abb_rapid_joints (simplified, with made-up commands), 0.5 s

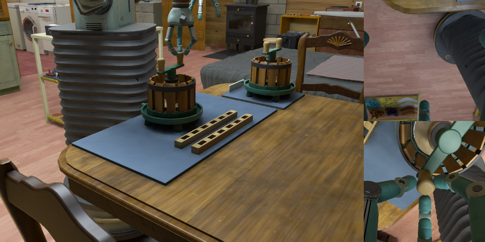R joints 113 56 -107 121 -110 104 44, 406 -272 961, -2 -1 -100, -97 23 1, 26, tips 0 -20 145, 19 11 146, -17 11 145. L joints 119 44 -99 116 -103 111 -55, 413 198 1044, 0 0 -100, 0 -100 0, 142, tips 0 82 147, 71 -41 147, -71 -41 147. Torso joints 310. Base. Camera 664 -1477 1186, -19 91 -37, 98 20 -1
T_ROB_R: MoveAbsJ [113.1,56.0,-107.5,121.2,-110.2,103.9,43.6], v10, fine, tool0;
T_ROB_R: g_MoveTo 25.7;
T_ROB_R: Set_thumb [0.0,-20.3,145.0];
T_ROB_R: Set_index [19.1,11.0,145.5];
T_ROB_R: Set_middle [-17.1,10.9,145.3];
T_ROB_L: MoveAbsJ [118.7,44.1,-99.5,116.0,-102.9,110.6,-55.4], v10, fine, tool0;
T_ROB_L: g_MoveTo 142.1;
T_ROB_L: Set_thumb [0.0,82.0,146.6];
T_ROB_L: Set_index [71.1,-41.0,146.5];
T_ROB_L: Set_middle [-71.1,-41.0,146.5];
Set_torso [310.1];
Set_base [0.0,0.0,0.0];

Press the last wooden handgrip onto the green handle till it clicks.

T_ROB_R: MoveAbsJ [116.6,55.6,-105.7,121.8,-107.9,107.1,43.3], v40, fine, tool0;
T_ROB_R: g_MoveTo 81.7;
T_ROB_R: Set_thumb [0.0,-53.3,146.8];
T_ROB_R: Set_index [46.0,26.2,147.3];
T_ROB_R: Set_middle [-45.5,26.8,147.0];
